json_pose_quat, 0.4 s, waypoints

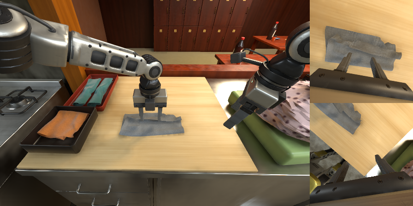R 391 -224 150, 14 20 -97, 80 -59 0, 80. L 480 16 43, 0 0 -100, 1 -100 0, 55. Base. Head 0 40. Camera 125 0 415, 77 0 -64, 0 -100 0
{"right": {"position": [0.391, -0.224, 0.150], "rotation": [0.057, -0.886, -0.447, -0.109], "gripper": 0.080}, "left": {"position": [0.480, 0.016, 0.043], "rotation": [0.001, -1.000, -0.006, -0.001], "gripper": 0.055}, "base": [0.000, 0.000, 0.000], "head": [-0.001, 0.697]}

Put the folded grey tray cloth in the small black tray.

{"left": {"position": [0.476, 0.014, 0.014], "rotation": [0.000, -1.000, -0.009, -0.001]}}
